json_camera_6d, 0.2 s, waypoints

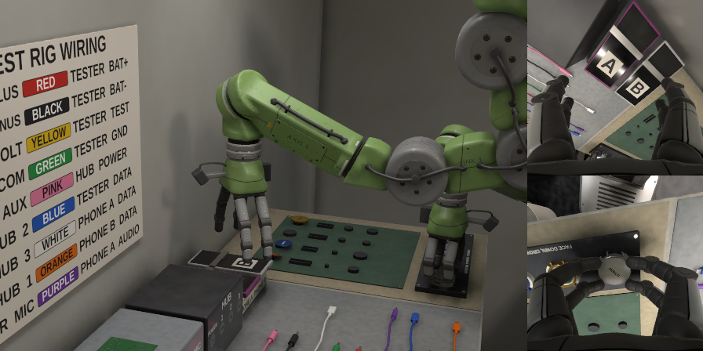R 346 194 1429, -2 96 29, -42 26 -87, 30, tips 19 -24 130, 18 22 130, -18 21 130, -18 -23 131. L -38 111 1304, -2 96 29, -37 -28 89, 126, tips 18 74 147, 18 -74 147, -18 -74 147, -18 74 147. Base. Camera 1412, 2 -96 -29
{"right": {"position": [0.346, 0.194, 1.429], "rotation": [0.909, 0.140, -0.392, -0.415, 0.255, -0.873], "gripper": 0.030, "thumb": [0.019, -0.024, 0.130], "index": [0.018, 0.022, 0.130], "middle": [-0.018, 0.021, 0.130], "ring": [-0.018, -0.023, 0.131]}, "left": {"position": [-0.038, 0.111, 1.304], "rotation": [-0.928, 0.087, -0.361, -0.371, -0.281, 0.885], "gripper": 0.126, "thumb": [0.018, 0.074, 0.147], "index": [0.018, -0.074, 0.147], "middle": [-0.018, -0.074, 0.147], "ring": [-0.018, 0.074, 0.147]}, "base": [0.000, 0.000, 0.000]}

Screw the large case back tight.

{"right": {"position": [0.345, 0.194, 1.429], "rotation": [0.911, 0.139, -0.389, -0.412, 0.256, -0.874], "gripper": 0.029, "thumb": [0.019, -0.024, 0.130], "index": [0.018, 0.022, 0.130], "middle": [-0.018, 0.021, 0.131], "ring": [-0.018, -0.023, 0.131]}, "left": {"position": [-0.038, 0.111, 1.304], "rotation": [-0.928, 0.086, -0.362, -0.371, -0.282, 0.885], "gripper": 0.126, "thumb": [0.018, 0.074, 0.147], "index": [0.018, -0.074, 0.147], "middle": [-0.018, -0.074, 0.147], "ring": [-0.018, 0.074, 0.147]}, "base": [0.000, 0.000, 0.000]}
